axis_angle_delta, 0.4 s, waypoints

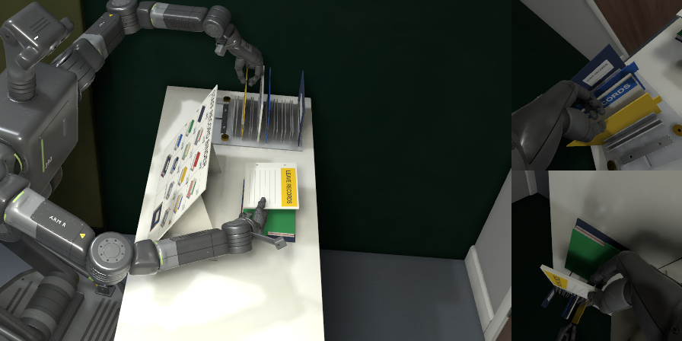R 617 111 101, 1 99 10, 3 10 -99, 1, tips 15 36 124, 25 51 125, 7 52 124, -10 43 56, -22 42 51. L 455 552 172, -2 6 -100, -98 -21 0, 7, tips 15 -36 124, 24 -58 125, 6 -58 125, -10 -40 66, -21 -39 59. Base. Camera 795 -1130 1383, -12 72 -68, 97 24 9

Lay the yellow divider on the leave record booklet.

right position: 0.0 0.1 -0.3; rotation: -0.44 0.86 -0.25 1.7; gripper: 0.1; thumb: 0.4 2.5 -1.0; index: -0.4 -1.1 -0.5; middle: -0.1 -0.8 -0.4; ring: 0.0 -0.1 0.0; little: 0.0 0.0 0.0
left position: -0.2 0.4 -0.5; gripper: 0.7; thumb: 0.0 0.0 0.0; index: 0.0 0.1 0.0; middle: 0.0 0.0 0.0; little: 0.0 0.0 0.0
base: 0.0 0.0 0.0
